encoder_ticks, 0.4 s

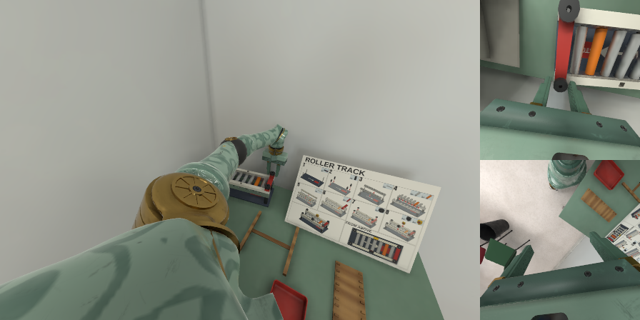R joints 147 35 -99 96 -96 133 -165, 379 -161 1319, 0 0 -100, 0 100 0, 110. L joints 67 64 -56 42 -135 102 165, 456 659 921, 0 0 -100, -67 74 0, 33. Torso joints 346. Base. Head 72 32. Camera 91 85 1404, 27 81 -53, 95 -31 0
3715,2444,922,3139,955,3565,167,110,2810,2775,1406,2527,510,3212,3929,33,346,0,0,2048,2864,2409

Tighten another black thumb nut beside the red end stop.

3715,2445,922,3140,955,3565,166,110,2809,2778,1406,2534,510,3214,3933,0,346,0,0,2048,2863,2409
